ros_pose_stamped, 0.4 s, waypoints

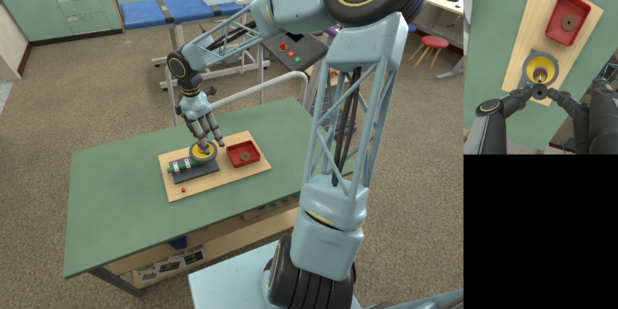R 635 89 1025, 0 1 -100, -93 -37 0, 27, tips 0 -28 176, 30 105 172, 0 22 178, -30 95 176. Base. Head -20 50. Camera 12 177 1629, 60 -22 -77, -34 -94 0
pose: {position: {x: 0.6349, y: 0.0886, z: 1.0251}, orientation: {x: -0.829, y: 0.559, z: 0.002, w: 0.003}}
gripper: {position: 0.0268}
thumb: {thumb_x: 0.0000, thumb_y: -0.0282, thumb_z: 0.1756}
index: {index_x: 0.0303, index_y: 0.1049, index_z: 0.1723}
middle: {middle_x: 0.0000, middle_y: 0.0218, middle_z: 0.1777}
ring: {ring_x: -0.0303, ring_y: 0.0951, ring_z: 0.1759}
base: {forward: 0.0000, left: 0.0000, turn_left: 0.000}
head: {pan: -0.349, tilt: 0.874}

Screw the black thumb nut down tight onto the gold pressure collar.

pose: {position: {x: 0.6406, y: 0.0750, z: 1.0218}, orientation: {x: -0.831, y: 0.556, z: 0.002, w: 0.004}}
gripper: {position: 0.0121}
thumb: {thumb_x: 0.0000, thumb_y: -0.0209, thumb_z: 0.1737}
index: {index_x: 0.0303, index_y: 0.1085, index_z: 0.1697}
middle: {middle_x: 0.0000, middle_y: 0.0108, middle_z: 0.1745}
ring: {ring_x: -0.0303, ring_y: 0.0951, ring_z: 0.1758}
base: {forward: 0.0001, left: 0.0000, turn_left: 0.000}
head: {pan: -0.348, tilt: 0.874}
